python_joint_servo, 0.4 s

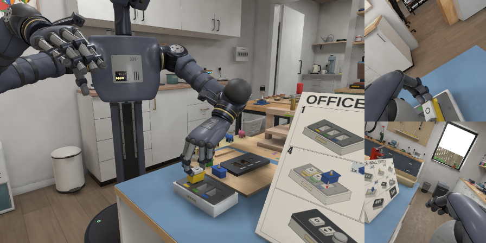R joints 68 44 -50 102 61 -54 35, 638 -118 301, 28 43 -86, 86 28 42, 96, tips 15 -12 123, 21 106 124, 4 106 125, -13 107 122, -28 104 102. L joints 50 25 -38 75 75 -76 -37, 607 109 71, -6 -11 -99, -40 91 -7, 30, tips 15 -25 124, 24 -68 125, 6 -71 126, -10 -42 56, -22 -42 51. Torso joints 626. Base. Camera 1099 -92 315, -92 31 -23, 32 95 -2
right.servo_j([1.185, 0.769, -0.865, 1.784, 1.072, -0.949, 0.616])
right.gripper.move(0.096)
right.move_thumb(0.015, -0.012, 0.123)
right.move_index(0.021, 0.106, 0.124)
right.move_middle(0.004, 0.106, 0.125)
right.move_ring(-0.013, 0.107, 0.122)
right.move_little(-0.028, 0.104, 0.102)
left.servo_j([0.877, 0.436, -0.663, 1.308, 1.314, -1.335, -0.650])
left.gripper.move(0.030)
left.move_thumb(0.015, -0.025, 0.124)
left.move_index(0.024, -0.068, 0.125)
left.move_middle(0.006, -0.071, 0.126)
left.move_ring(-0.010, -0.042, 0.056)
left.move_little(-0.022, -0.042, 0.051)
torso.move(0.626)
base.move(0.000, 0.000, 0.000)

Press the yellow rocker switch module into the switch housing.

left.servo_j([0.874, 0.435, -0.662, 1.296, 1.315, -1.329, -0.664])
left.gripper.move(0.015)
left.move_thumb(0.016, -0.038, 0.121)
left.move_index(0.023, -0.060, 0.124)
left.move_middle(0.006, -0.063, 0.122)
left.move_ring(-0.011, -0.042, 0.056)
